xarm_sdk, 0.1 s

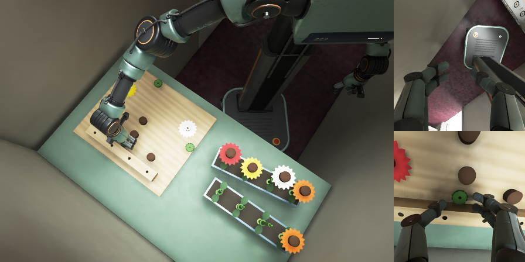R 266 -685 52, 4 1 -100, 45 89 2, 49, tips 0 -33 146, 12 33 147, -12 32 146. L 54 253 12, 0 3 -100, 1 -100 -3, 39, tips 0 29 145, 12 -28 147, -12 -28 147. Base. Camera 527 -403 1168, -25 1 -97, 2 100 1
right.set_servo_cartesian([266.3, -684.7, 52.5, 178.6, 2.0, 152.9])
right.set_gripper_position(328)
right.move_thumb(0.0, -33.4, 145.6)
right.move_index(11.5, 32.6, 146.7)
right.move_middle(-11.5, 32.2, 146.4)
left.set_servo_cartesian([54.4, 253.5, 11.9, -178.4, -0.2, 0.6])
left.set_gripper_position(266)
left.move_thumb(0.0, 28.8, 145.4)
left.move_index(11.5, -27.8, 146.7)
left.move_middle(-11.5, -27.8, 146.7)
base.move(0.0, 0.0, 0.0)

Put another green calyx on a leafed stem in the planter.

right.set_servo_cartesian([266.3, -685.6, 51.1, 178.8, 2.0, 152.9])
right.move_thumb(0.0, -33.3, 144.9)
right.move_index(11.5, 32.5, 146.8)
right.move_middle(-11.5, 32.7, 146.3)
left.set_servo_cartesian([54.5, 253.6, 11.9, -178.4, -0.2, 0.6])
left.set_gripper_position(267)
left.move_thumb(0.0, 29.4, 146.1)
left.move_index(11.5, -28.0, 147.0)
left.move_middle(-11.5, -28.0, 147.0)
